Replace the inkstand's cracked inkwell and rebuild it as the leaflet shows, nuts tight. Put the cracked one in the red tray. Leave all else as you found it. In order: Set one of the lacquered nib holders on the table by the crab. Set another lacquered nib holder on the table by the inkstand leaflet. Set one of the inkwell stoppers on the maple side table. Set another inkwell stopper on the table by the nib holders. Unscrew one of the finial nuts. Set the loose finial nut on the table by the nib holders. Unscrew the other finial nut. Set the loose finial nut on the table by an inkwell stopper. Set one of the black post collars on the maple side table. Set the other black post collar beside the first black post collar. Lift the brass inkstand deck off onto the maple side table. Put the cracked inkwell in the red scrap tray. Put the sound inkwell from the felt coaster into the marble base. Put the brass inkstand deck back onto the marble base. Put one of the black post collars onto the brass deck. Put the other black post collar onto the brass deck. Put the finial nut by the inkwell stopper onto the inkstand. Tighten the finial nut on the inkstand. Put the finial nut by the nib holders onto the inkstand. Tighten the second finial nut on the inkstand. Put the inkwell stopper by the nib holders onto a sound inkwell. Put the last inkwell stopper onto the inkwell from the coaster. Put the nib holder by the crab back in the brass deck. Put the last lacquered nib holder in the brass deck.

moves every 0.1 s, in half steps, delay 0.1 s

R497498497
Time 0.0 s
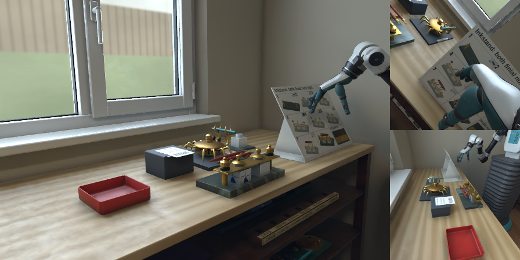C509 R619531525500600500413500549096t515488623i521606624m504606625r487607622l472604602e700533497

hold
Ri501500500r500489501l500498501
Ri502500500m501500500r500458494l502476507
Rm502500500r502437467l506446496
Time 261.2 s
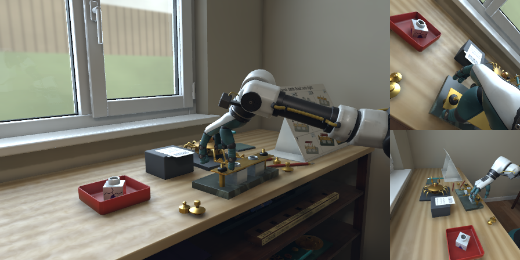C509 R513555442499600499431500572068t515508625i524592626m506590625r490540566l478539560e598529387

R474508463502540499500t500511500i500490500m500488500
R472508464502540499500t500508500i500489500m500488500
R471510462500540500500t500502500i500489500m500495500
R472508464499540498500t500502500i500495500m500496500
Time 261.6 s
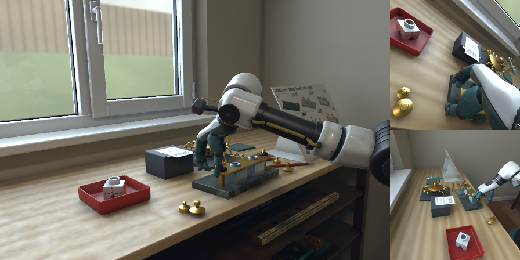C509 R508557436499600499450500587042t515520625i524579626m506576625r490540566l478539560e588533377

R474508463499540498500
R474508463501538498500t500506498i500498499m500496499r500500499l501500499
R473508461502538499500t500501500i500498500m500499500r500499500l501500500
R471508462500540500500t500499500i500498500r500500501
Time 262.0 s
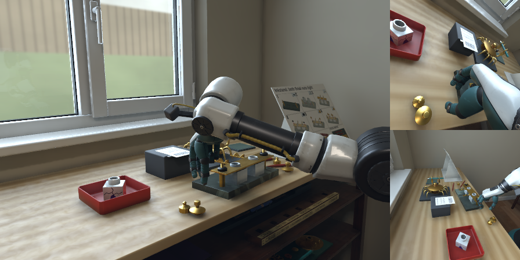C509 R503559429499600499476501597034t515523624i524573625m506571625r490540566l479539559e576533367

R472508464500540500500
R472508464499540498500
R475506467501534498500
R480504472502530499500r500500499
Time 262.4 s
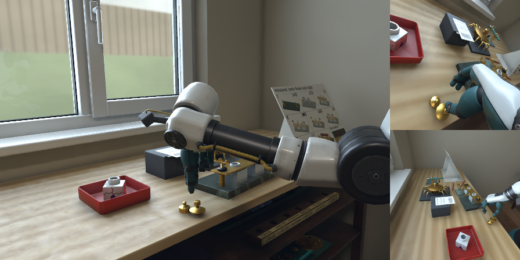C509 R497561422500600499503501600034t515522624i524571626m506571625r490540567l479539559e566530359

R489502482500518500500
hold
hold
hold
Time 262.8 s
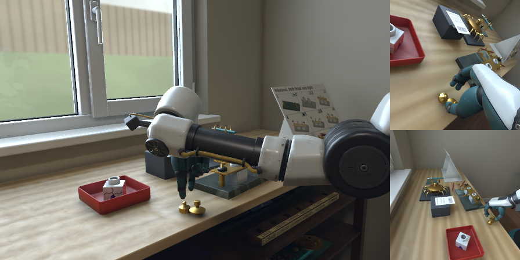C509 R494562419500600500517500599034t515522624i524571626m506571625r490540566l479539559e560527356

R501520498500498500500
R499544496500496500500
R501554496
R499542496
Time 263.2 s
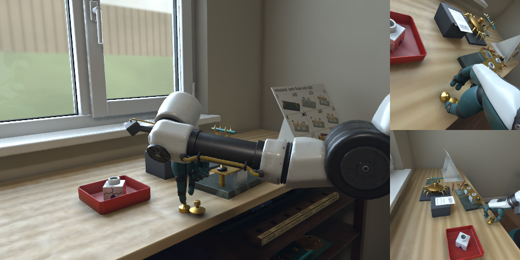C509 R494567418500600499516501599034t515522624i524571626m506571625r490540566l479539559e561528356

R501524498
hold
hold
Rt500505500i500495500m500495500
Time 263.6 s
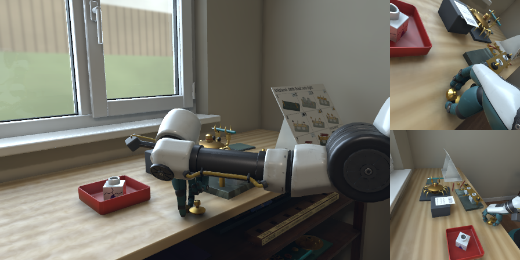C509 R494573418500600499515501599034t515522624i524571625m506571625r490540566l479539559e561528355

hold
Rt500505500i500494500m500495500
Rt500504500i500495500m500495500
Rt500504500
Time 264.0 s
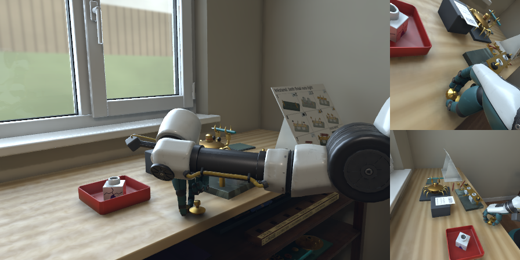C509 R494573418500600499515501599023t515527624i524565626m506566625r490540566l479539559e561528355

Rt500503499i500498499m500499499
Rt500507498i499496499m500498499r500500498l500500498
Rt501511497i499495498m500497498r500500497
Rr500500497l501500497
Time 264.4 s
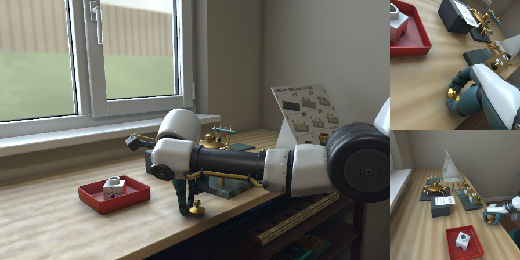C509 R494573418500600499515501599019t515529624i524564626m506563625r490540565l479539558e561528355

R499488498t501511497i499493498m500495498r500500497
R498480499r500500497l501501497
R498460499501498502500r500500497
R502448501500494500500r500500497l500500498
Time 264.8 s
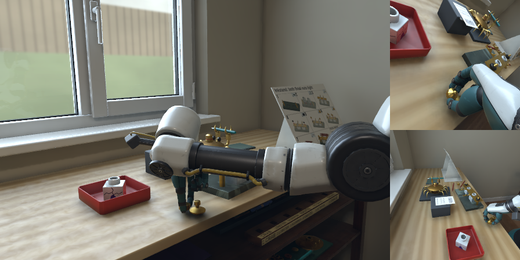C509 R494571418500600499515501599018t515530624i524564625m506563624r490540561l479540555e561528355

R513446511500482500500r500501497l500500498
R523454523500468500500
R531462531502460499500t502511497i499493498r500501498l500501498
R531464533502458499500
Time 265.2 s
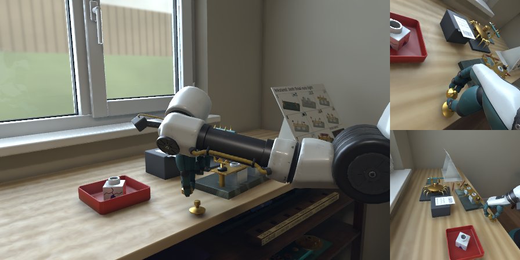C509 R496562422500600499500501600018t515530624i524564625m506563624r490541558l479540553e564530358

R531466533500458500500r499501499l500501499
R532466535500456500500t501511497r499501499l500501499
R534468535500458500500
R534470537501458502500
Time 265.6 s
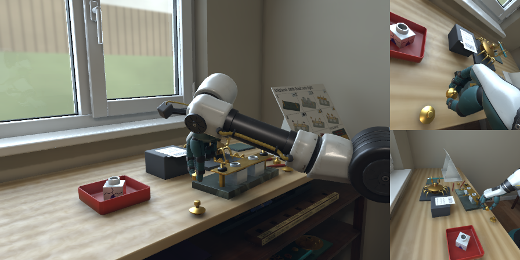C509 R502556429500600500471500596018t515530624i524564625m506563624r490542556l478541551e575533366

R534472537499458502500r500501499
R535474538500456500500
R534474537500458500500
R536476536500458500500
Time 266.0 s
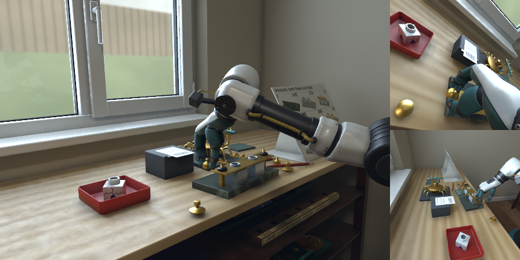C509 R509552437500600500444500583018t515530624i524564625m506563624r490543556l478542551e588531379

R536476536501458502500
R537482538500458500500
R531492533498462501500
R526504526498468501500
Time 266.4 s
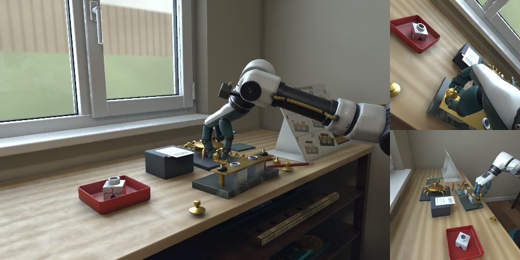C509 R516548444501600500423500563018t515530624i524564625m506563624r490543556l478542551e602524393

R514506513501482502500
R507500504501492502500
hold
hold
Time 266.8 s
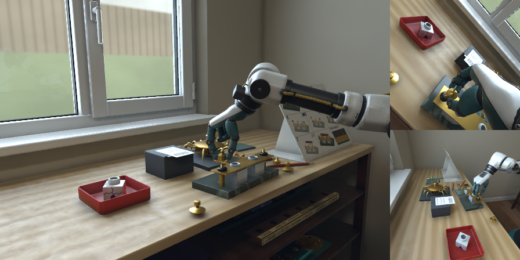C509 R518550447500600499416500554018t515530624i524564625m506563624r490543556l478542551e609519398

hold
hold
hold
R499498496
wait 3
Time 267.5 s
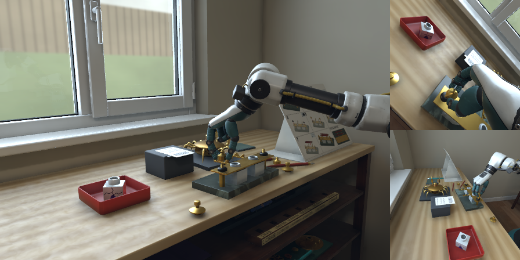C509 R518550447500600499416500554018t515530624i524564625m506563624r490543556l478542551e609519398

R501500498
R501506498
R501510498
R501510498
R501510498
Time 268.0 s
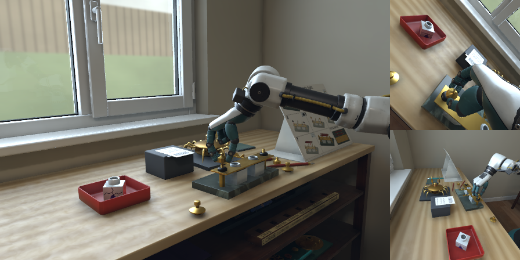C509 R518552447500600499416500554018t515530624i524564625m506563624r490543556l478542551e608520397

R501508498
R501504498
Ri499492498m500497500
hold
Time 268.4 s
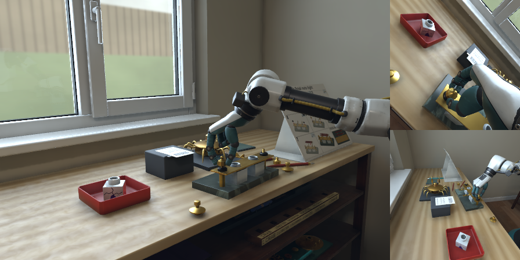C509 R518554447500600499416500554018t516530624i524564625m506563625r490543556l478542551e608520396

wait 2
R501498498499544498500t501513496i498491497m500496498
R502498499499590498500
R501498498502618499500
R500496500502618499500
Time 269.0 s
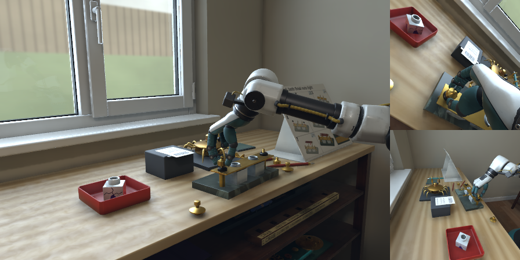C509 R518554447500600499434501575018t515530624i525563625m506562625r490543556l478542551e603525392

R502496499501618498500
R502496499499618498500
R502496499501620498500
R502496499501616498500t502511498i499495499m500498500
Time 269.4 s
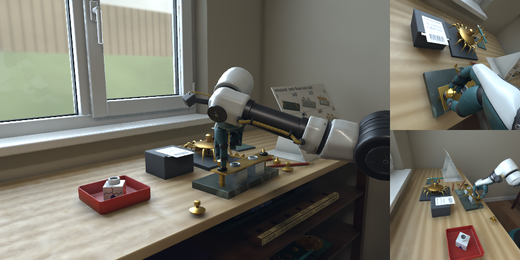C509 R518554447499600499508501600018t515529624i524562625m506562624r490543556l478542551e581528380

R502496499501606498500t501504499i500499500m500499500
R502496501501594498500t501499500i500502500m500501500
R502496501501542498500t501498500i500504500m500503500
R502496499500476500500t502497500i500506500m500505500
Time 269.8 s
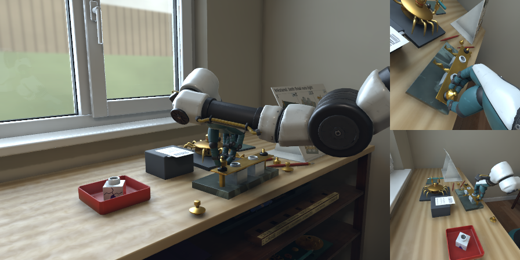C509 R518554447500600499572501569020t513527624i524562625m506562625r490543556l478542551e561516378

R504498499500424500500i500504500
R505496497500398500500
R503494497500386500500
R501496498501382502500
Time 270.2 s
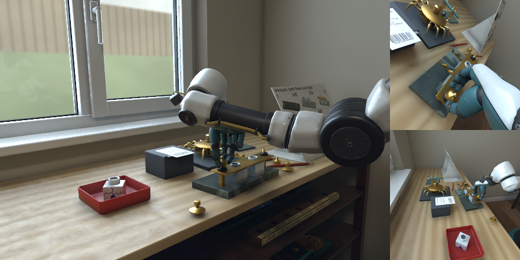C509 R518554447500600499543501590029t515523624i524568625m506567625r490543556l478542551e571524378

R499496498501380502500t500501500i500501500m500501500r500499502l500499501
R499496498501380502500m500502500r500497503
R499494498501378502500i500502500r500499505l500498505
R499496498499378502500r500499504l501499504
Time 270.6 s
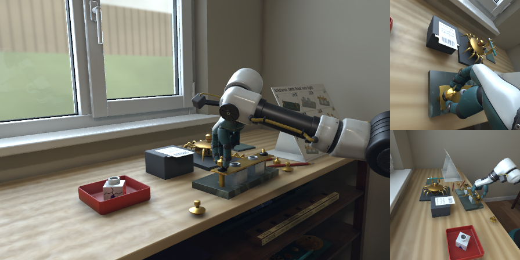C509 R518554447501600500464500593029t515524624i524568625m506568625r490541557l478541551e594529385

R499496496499386502500t500499500m500501500
R499494498499396502500r500500502l501500504
R499494498499404502500t500505500i500497500m500496500r500500505l500499504
R502494499499410502500t500505500
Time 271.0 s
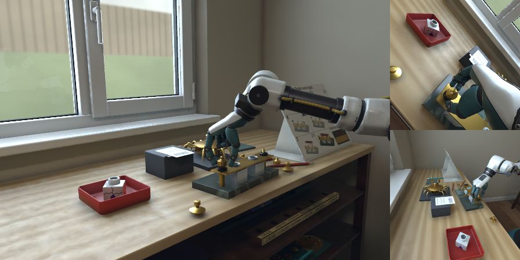C509 R518554447501600501409501541031t515524624i524570625m506570625r490540562l479539556e608519398

R502494499498410501500i500496500m500496500
R501494502498410501500t500504500i500496500m500496500
R500494500498416501500t500501500i499500500m501500500
R501496496499470502500t500505498i499498499m500498499r500500499l501501499
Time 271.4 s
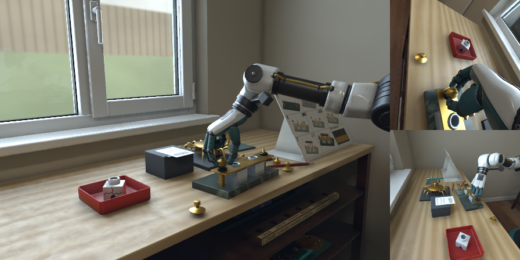C509 R518554448501600501402501480022t515529624i525567625m506565625r490540566l478539559e601512403

R503496495500536500500t501509497i499495498m500496498r500500497l501501497
R505494497500580500500t501512496i499494498m499495498
R503494495501592502500t502511497i499494499m500495498r500500497l501500497
R501494496501592502500i499493499r500500497
